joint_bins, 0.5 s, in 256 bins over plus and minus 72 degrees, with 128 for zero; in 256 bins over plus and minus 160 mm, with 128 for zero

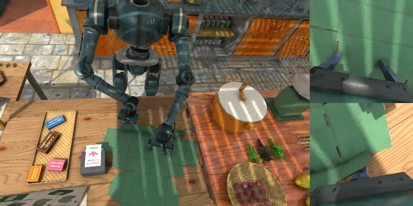R joints 60 10 -92 75 49 -82 81, 478 -41 24, 18 -17 -97, -19 -97 14, 0. L joints 63 11 -80 35 68 -64 16, 616 165 16, 13 -2 -99, -16 -99 0, 110. Torso joints 485. Base. Camera 991 22 1023, -57 10 -81, 0 99 12

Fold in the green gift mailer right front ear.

128 129 128 129 128 128 129 0 129 143 121 159 128 122 147 255 128 128 128 128
